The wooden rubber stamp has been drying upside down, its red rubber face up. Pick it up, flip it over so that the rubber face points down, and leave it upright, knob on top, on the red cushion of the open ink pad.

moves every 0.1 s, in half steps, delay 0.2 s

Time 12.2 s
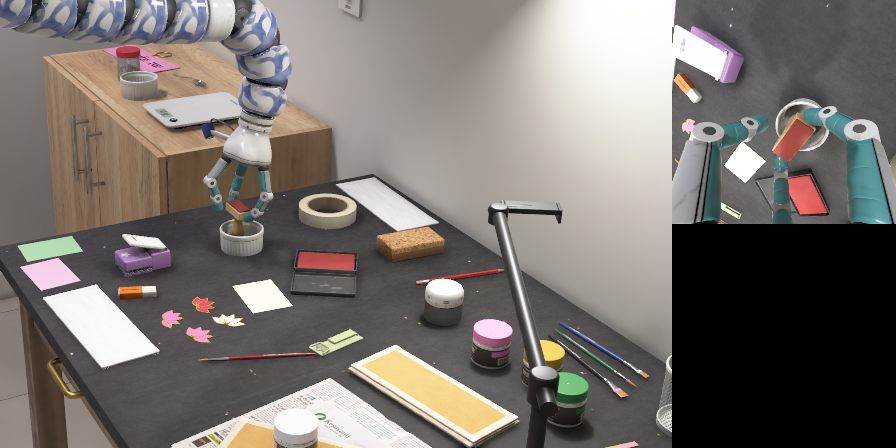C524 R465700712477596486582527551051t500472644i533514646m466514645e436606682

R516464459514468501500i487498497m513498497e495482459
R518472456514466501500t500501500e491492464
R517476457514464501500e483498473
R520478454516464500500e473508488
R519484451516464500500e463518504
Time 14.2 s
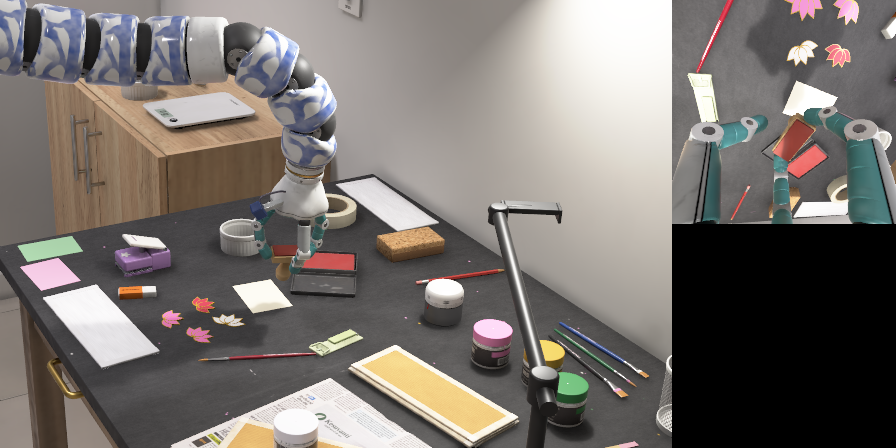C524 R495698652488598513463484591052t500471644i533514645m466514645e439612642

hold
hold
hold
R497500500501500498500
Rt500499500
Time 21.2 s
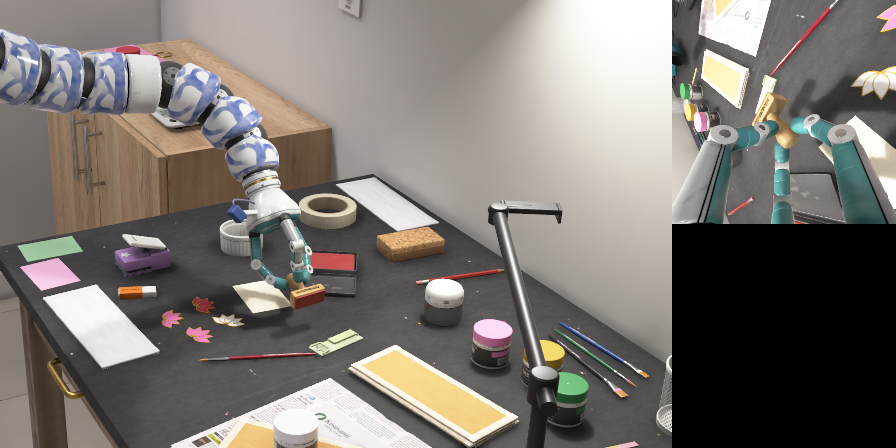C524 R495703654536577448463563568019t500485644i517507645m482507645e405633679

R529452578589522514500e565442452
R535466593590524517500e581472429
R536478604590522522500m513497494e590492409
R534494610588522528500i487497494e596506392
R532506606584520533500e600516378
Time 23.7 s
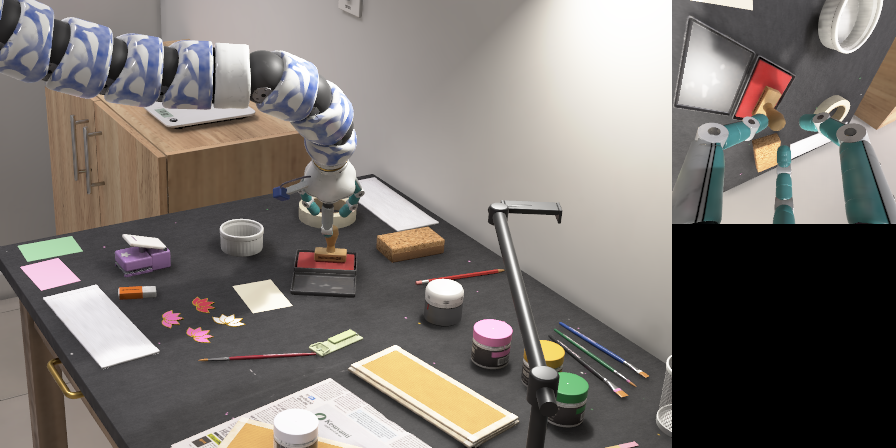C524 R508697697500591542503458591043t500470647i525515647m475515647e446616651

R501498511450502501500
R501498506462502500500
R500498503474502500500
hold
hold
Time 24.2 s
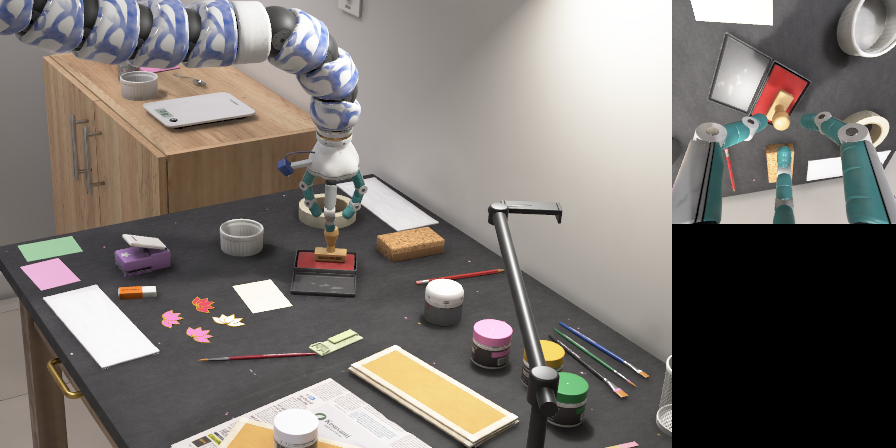C524 R509697698500600509506491599043t500470646i526515647m475515647e451607665

hold
hold
R497500500
R499520502500498500500
R499540502
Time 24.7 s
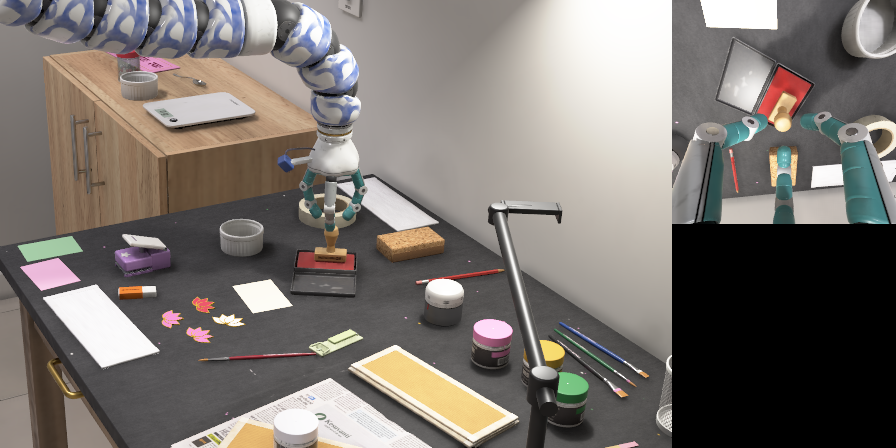C524 R509697699500600505506495600043t500470646i526515647m475515647e452606667

R498550499500496500500
R498548499
R498538499
R499530502
R496522499
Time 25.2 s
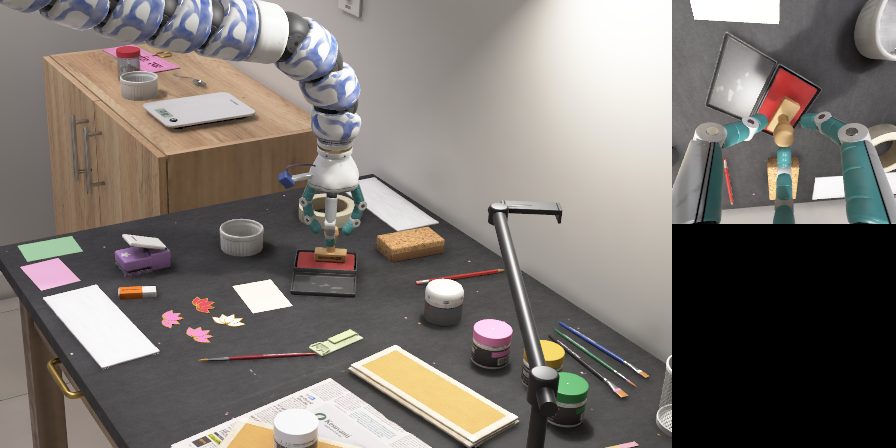C524 R509706699500600505504495600043t500470646i526515647m475515647e458604666

hold
hold
Rt500506500i495497500m505497500
Rt500512500i489494500m511494500
Rt500512500i489494500m511493500
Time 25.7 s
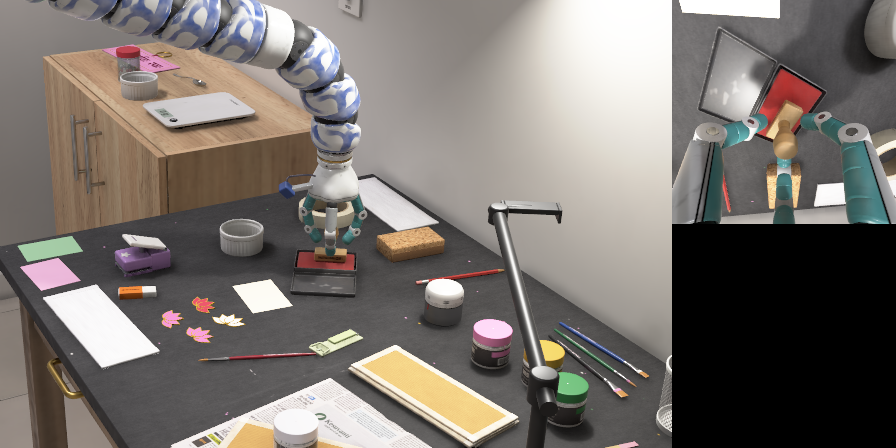C524 R509709698500600505504495600041t500471647i525514647m475515647e459604667

Rt500512500i489494500m511493500
Rt500502499i497498498m503498498
Rt500506498i492495496m508495496
Rt500502500i497498499m503498499
Rt500506498i493496497m508496497
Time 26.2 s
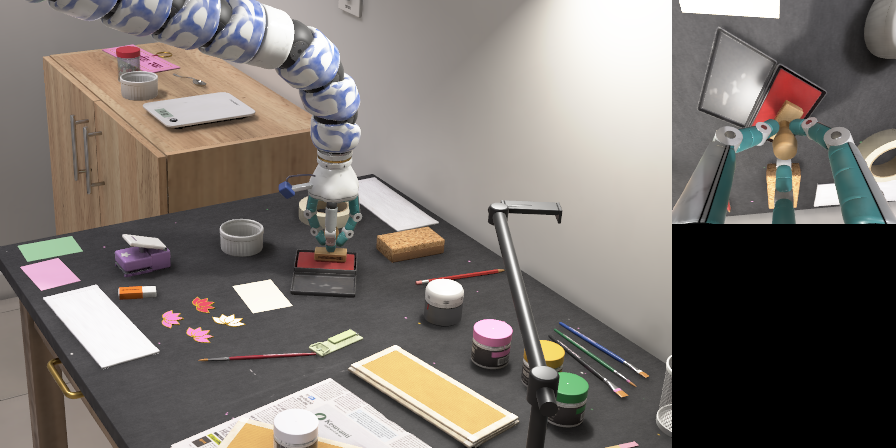C524 R509709699500600505504495600013t500485646i513507645m488507646e459604667

Rt500509496i488493494m512493494
Rt500511494i486492492m514492492
Rt500510495
Ri487493493m513493493
hold
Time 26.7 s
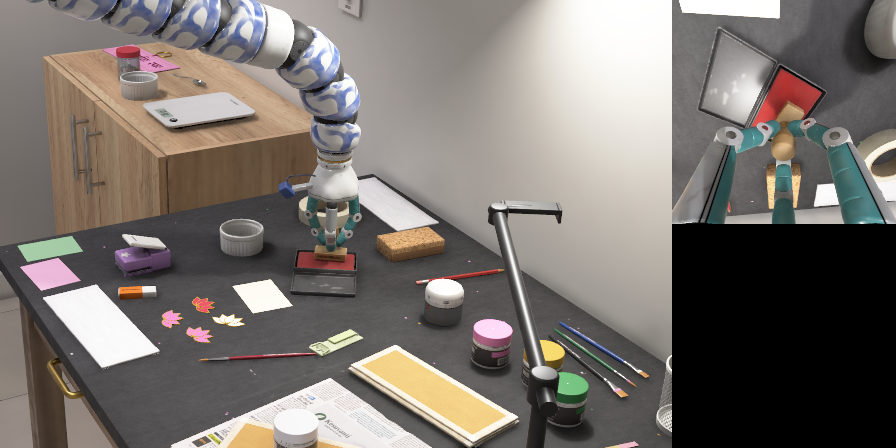C524 R509709699500600505504495600010t500487646i512507646m489506646e459604667

hold
R496488499
R493480499e498488490
R488476495500498500500e496486483
R484478492500496500500e491490480
R485484493e493494484
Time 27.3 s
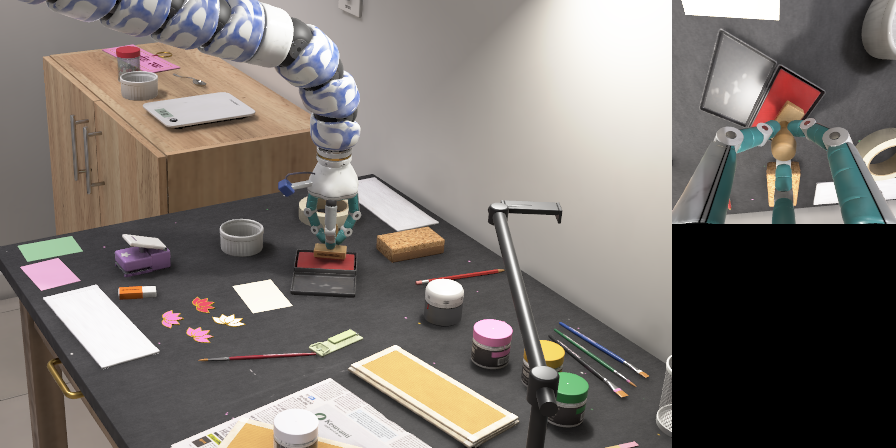C524 R509707698500600505504495600010t500487646i511507646m489506646e459603666

hold
R496494499
hold
hold
R496508502496494499500m514494492
R497518503491490498500
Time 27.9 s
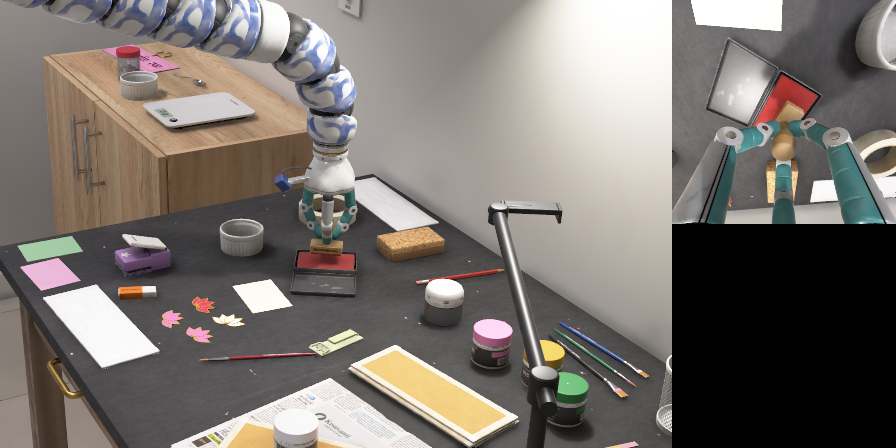C524 R507705698500600505503495600010t500487646i511507646m489506646e458602664

R496524505491490498500
R499520502
R499510502
hold
hold
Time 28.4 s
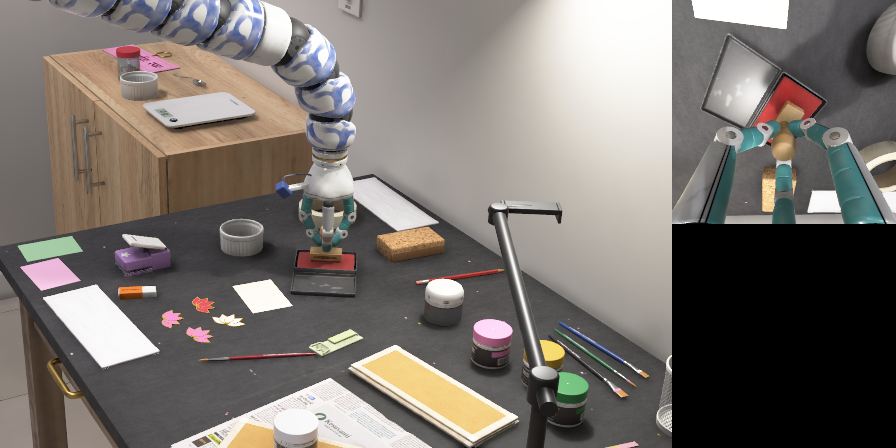C524 R507709698500600501498499600010t500487646i512507646m489506646e458603668

R497498500
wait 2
Rt500505498i493496497m507497497
Rt500501500i499500500m501500500
Rt500498500i502501500m498501500
Rt500496500i503502500m497502500
Rt500489500i509505500m490506500
Rt500485500i513507500m486508500
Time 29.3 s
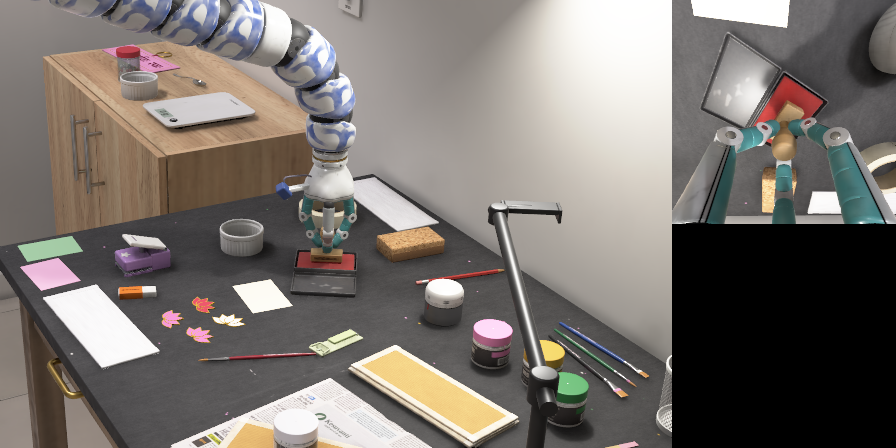C524 R508710698500600501498499600013t500485646i513508646m488507646e458603668

Rt500489500i510506500
Rm494504500
hold
hold
R497488500t500488500i511506500m489506500
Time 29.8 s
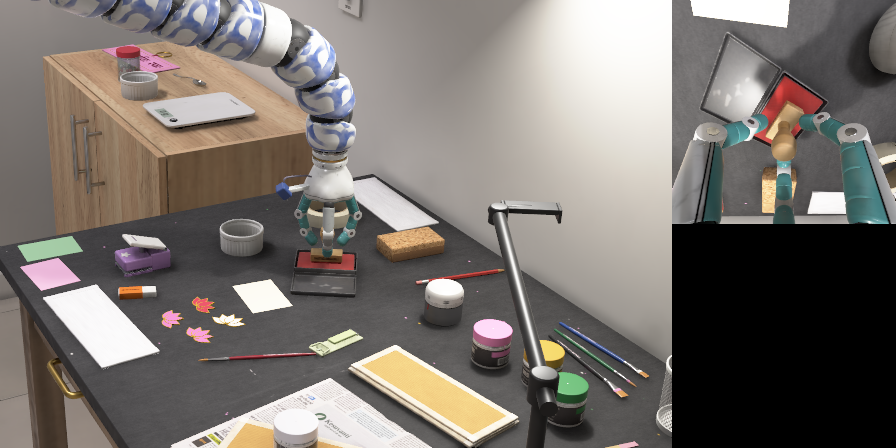C524 R508710698500600501498499600043t500470646i525515646m475515646e458603668

R497470500t500476500i521512500m479512500
R497448500t500473500i524514500m476514500
R497426500
R497408497m491505500
R497394497t500497500e511416470
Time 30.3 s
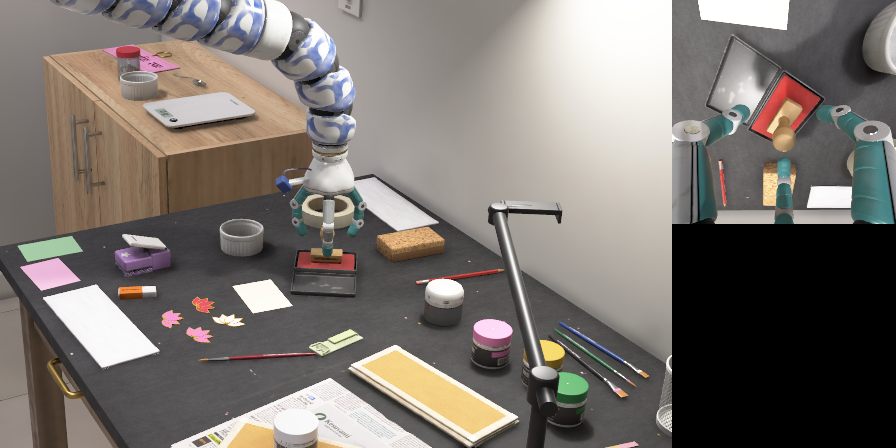C524 R508704698501600501498499600097t500443647i548528647m452528647e459598666

R494392498e504420473
R496398499
R497418500
R496448502
hold
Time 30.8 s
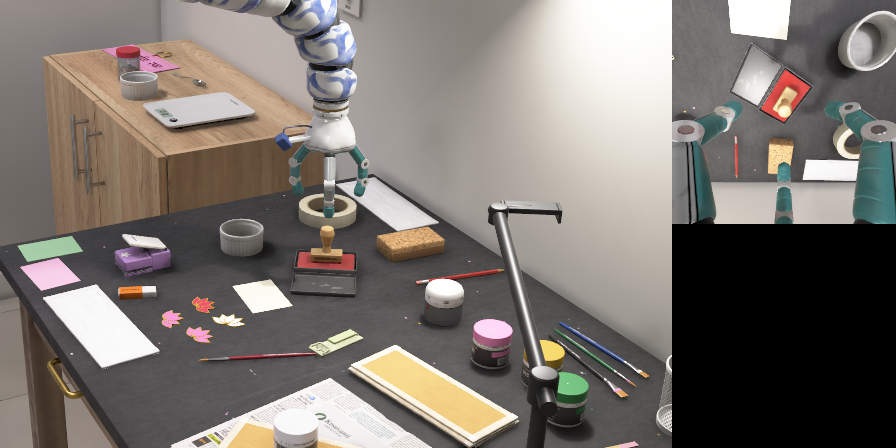C524 R507684697501600501498499600103t500440647i551530646m448530647e460581660

hold
hold
hold
R497498500
hold
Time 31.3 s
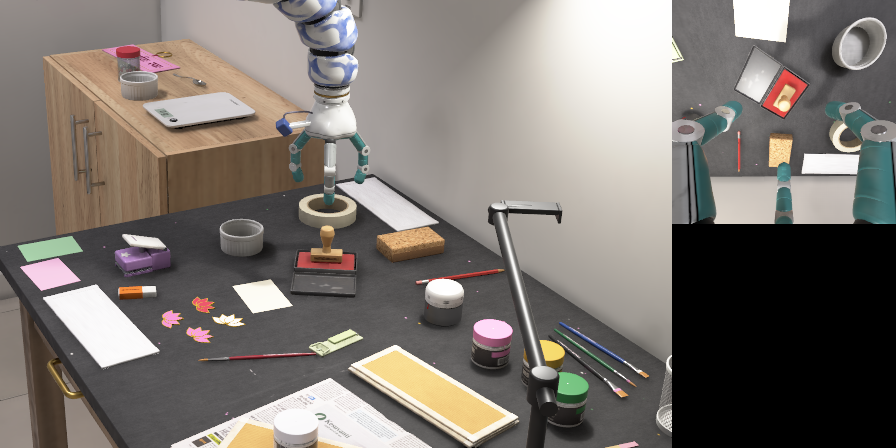C524 R507681698501600501498499600103t500440647i551530646m448530647e460579660

hold
hold
hold
hold
hold
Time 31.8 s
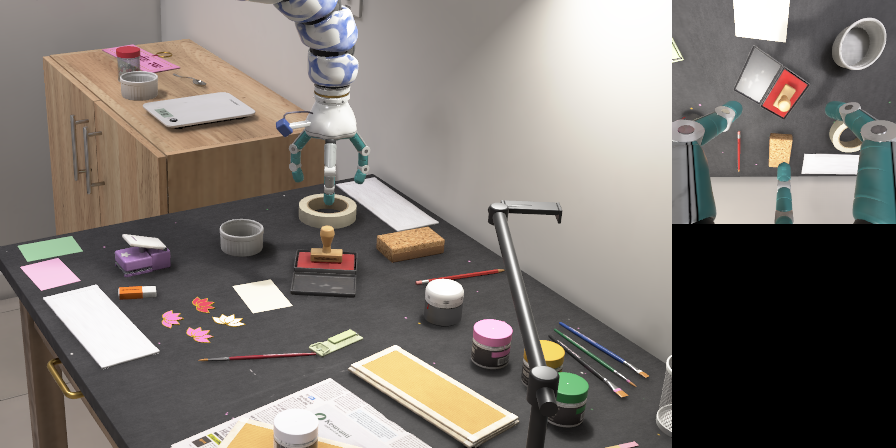C524 R507681698500600501498499600103t500440647i551530646m448530647e460580660

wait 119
R497496500
done
